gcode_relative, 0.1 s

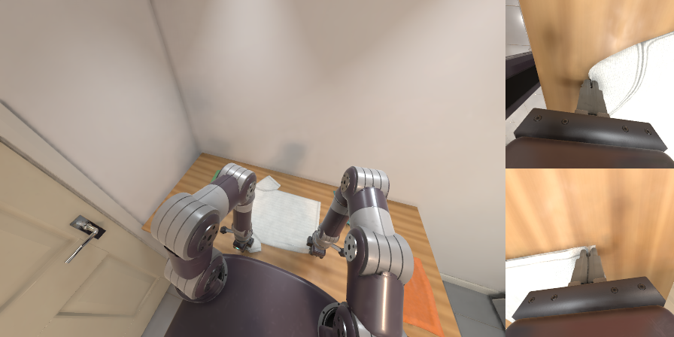R 337 -155 815, -1 0 -100, -100 -1 1, 5. L 250 156 815, 0 0 -100, 99 -12 0, 2. Base. Head 20 48. Camera 15 27 1662, 63 23 -74, 34 -94 0

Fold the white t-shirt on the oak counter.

T1 G91 G1 X0.9 Y0.1 Z3.0 A-0.1 B0.8 C0.0 S6.9
T2 G91 G1 X2.9 Y-0.2 Z9.3 A0.1 B0.2 C0.4 S0.0
